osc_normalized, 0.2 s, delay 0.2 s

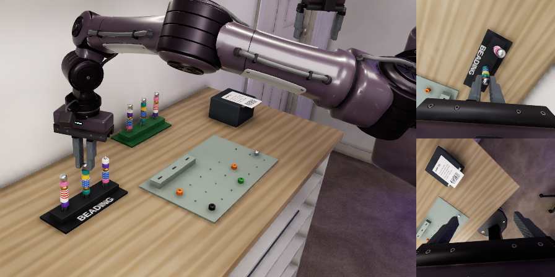R 555 -229 1209, 0 0 -100, -43 -91 0, 110. L 548 492 994, 0 0 -100, 77 64 0, 14. Base. Camera -205 831 1509, 65 -59 -47, -62 -77 11

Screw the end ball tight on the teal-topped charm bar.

[0.000, 0.000, 0.000, 0.000, 0.000, 0.000, -1.00, 0.000, 0.000, 0.000, -0.001, -0.001, -0.107, 0.83, 0.000, 0.000, 0.000]
